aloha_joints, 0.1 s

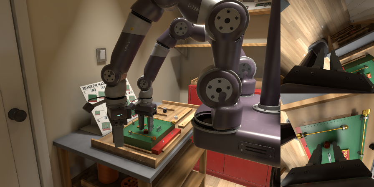R joints -24 31 36 86 0 27 113, 425 -29 94, 0 0 -100, 100 1 0, 36. L joints 16 -3 49 103 0 30 -147, 346 273 180, 0 0 -100, 76 -64 0, 22. Torso joints 775. Base. Camera -58 747 494, 53 -81 -24, -84 -54 -3
[0.286, -0.052, 0.864, 1.806, 0.001, 0.524, -2.558, 0.23, -0.414, 0.544, 0.631, 1.494, 0.000, 0.469, 1.979, 0.39, 0.775, 0.000, 0.000, 0.000]

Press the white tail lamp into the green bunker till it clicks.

[0.285, -0.054, 0.864, 1.807, 0.001, 0.523, -2.557, 0.23, -0.362, 0.484, 0.637, 1.544, 0.000, 0.475, 1.927, 0.39, 0.775, 0.000, 0.000, 0.000]
